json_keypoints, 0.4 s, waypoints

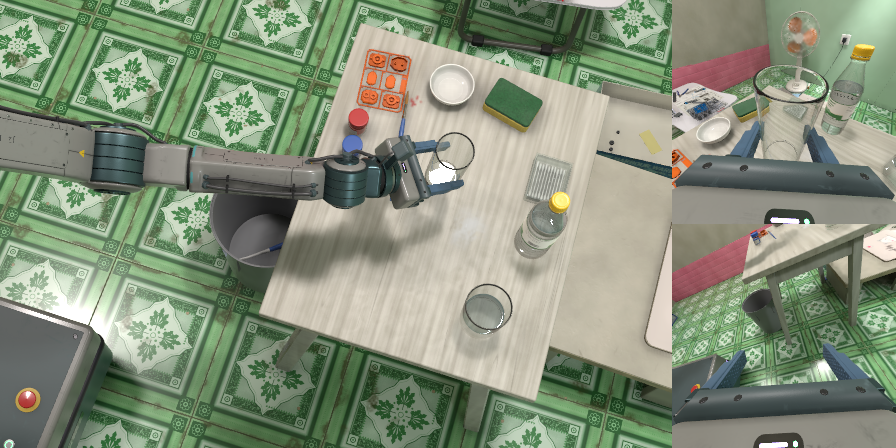R 701 -61 538, -6 83 -55, 97 -9 -24, 110. L 823 596 662, 73 56 -39, 57 -81 -9, 61. Camera 782 -108 2194, -7 33 -94, 95 30 4
{"right": {"points": [708.8, -161.4, 604.0, 638.5, -55.7, 553.9, 764.0, -67.0, 522.3]}, "left": {"points": [735.7, 528.5, 708.4, 846.7, 562.7, 658.0, 800.0, 628.9, 665.7]}}

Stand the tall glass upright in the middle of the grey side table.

{"right": {"points": [708.5, -161.6, 604.0, 638.2, -55.8, 554.1, 763.8, -67.1, 522.6]}, "left": {"points": [755.2, 526.0, 644.7, 863.0, 565.1, 596.2, 823.3, 618.4, 596.4]}}
